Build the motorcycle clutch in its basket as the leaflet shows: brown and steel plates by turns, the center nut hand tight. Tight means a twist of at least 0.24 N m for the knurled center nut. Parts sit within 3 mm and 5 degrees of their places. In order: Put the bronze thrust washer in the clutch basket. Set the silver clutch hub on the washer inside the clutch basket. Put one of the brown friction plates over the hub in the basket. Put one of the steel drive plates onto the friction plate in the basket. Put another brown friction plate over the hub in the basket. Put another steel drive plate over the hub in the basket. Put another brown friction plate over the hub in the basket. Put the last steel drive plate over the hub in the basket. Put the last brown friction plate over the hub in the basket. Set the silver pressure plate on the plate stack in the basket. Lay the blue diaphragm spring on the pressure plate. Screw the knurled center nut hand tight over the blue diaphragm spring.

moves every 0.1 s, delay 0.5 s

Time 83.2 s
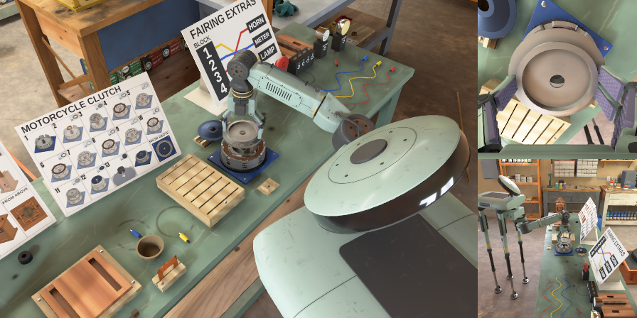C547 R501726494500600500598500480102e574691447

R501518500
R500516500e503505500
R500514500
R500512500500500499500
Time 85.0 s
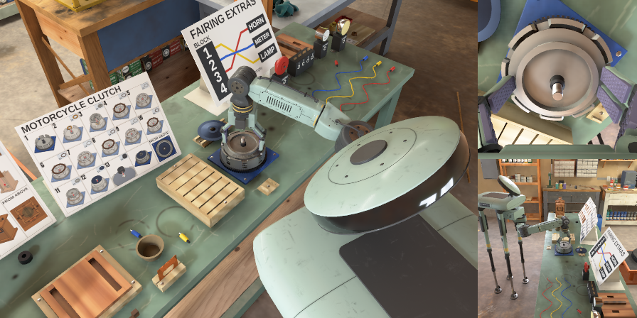C547 R502740494500600500598500480110e577697448

R460497545501521500500e434498513
R459503546501520500500e428504509
R463516542501518500500e431511506
R468531536502516500500
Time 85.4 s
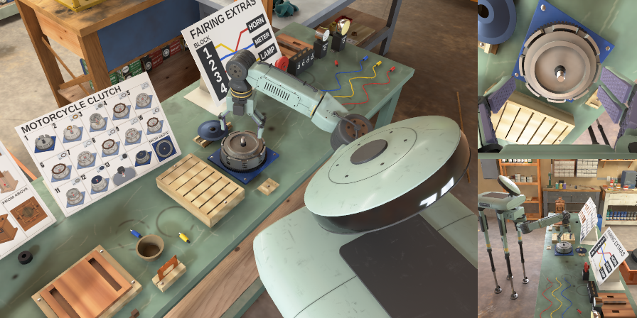C547 R499723497500600500596500471113e567688448

R478546526502511499500
R487552515502506499500
R495545508
R498532504501501501500
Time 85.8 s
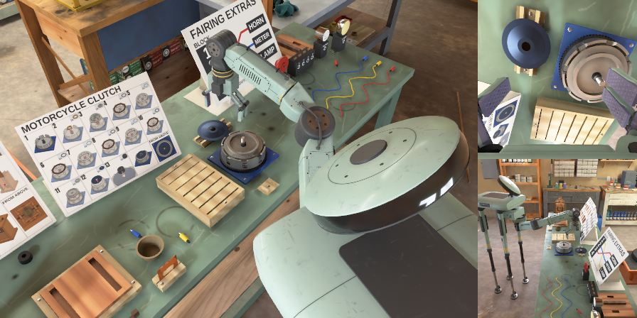C547 R483721515500600499584499445120e537689452

R499517502
R499509500
R500504500
hold
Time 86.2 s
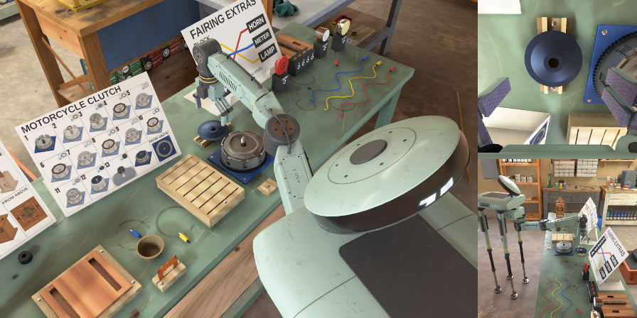C547 R474740524501600499575499434120e528699455

hold
hold
R501508501e501500501
R501516502500500499500
